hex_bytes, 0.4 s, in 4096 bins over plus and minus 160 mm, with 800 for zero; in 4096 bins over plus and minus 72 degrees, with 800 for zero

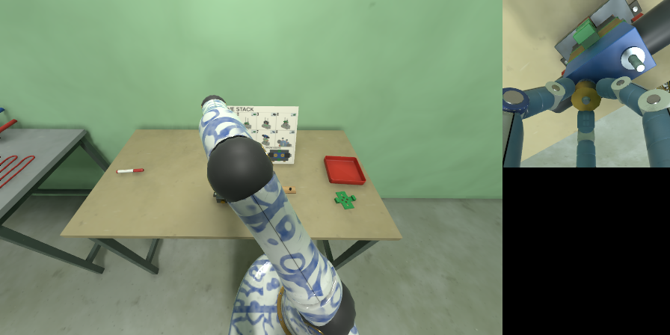R -110 527 481, -1 100 0, 37 1 -93, 25, tips 0 -21 147, 17 10 147, -19 11 147. Base. Head 0 48. Camera 732, 0 74 67, 100 0 0

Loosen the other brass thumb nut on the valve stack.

7FF7FB80080180E48AF288008CE7A975F79C7938D378579B800800800800800
